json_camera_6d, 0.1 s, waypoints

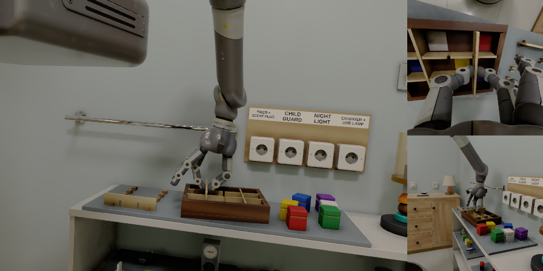R 10 149 966, -25 96 9, -97 -25 -1, 0, tips 0 -12 175, 30 95 176, 0 10 177, -30 97 176. Camera 323, 7 -99 -9
{"arm": {"position": [0.010, 0.149, 0.966], "rotation": [-0.018, 0.089, -0.996, -0.969, -0.247, -0.005], "gripper": 0.000, "thumb": [0.000, -0.012, 0.175], "index": [0.030, 0.095, 0.176], "middle": [0.000, 0.010, 0.177], "ring": [-0.030, 0.097, 0.176]}}

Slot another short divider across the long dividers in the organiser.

{"arm": {"position": [0.010, 0.155, 0.966], "rotation": [-0.017, 0.075, -0.997, -0.969, -0.245, -0.002], "gripper": 0.000, "thumb": [0.000, 0.012, 0.163], "index": [0.030, 0.095, 0.176], "middle": [0.000, -0.025, 0.156], "ring": [-0.030, 0.097, 0.176]}}
